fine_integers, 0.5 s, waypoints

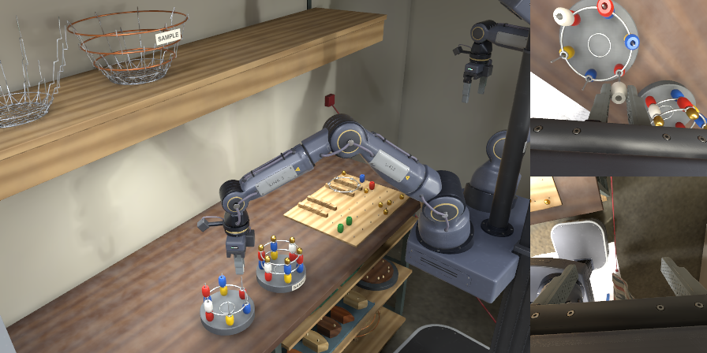R 278 -375 378, 0 0 -100, 0 -100 0, 110. L 393 655 143, 0 0 -100, 69 -73 0, 20. Base. Camera -429 1287 993, 65 -59 -48, -69 -73 -4
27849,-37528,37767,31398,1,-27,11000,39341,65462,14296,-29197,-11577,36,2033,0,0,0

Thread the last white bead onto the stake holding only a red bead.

27847,-37525,37768,31395,4,-20,11000,39283,65291,14298,-29195,-11584,23,1038,0,5,0
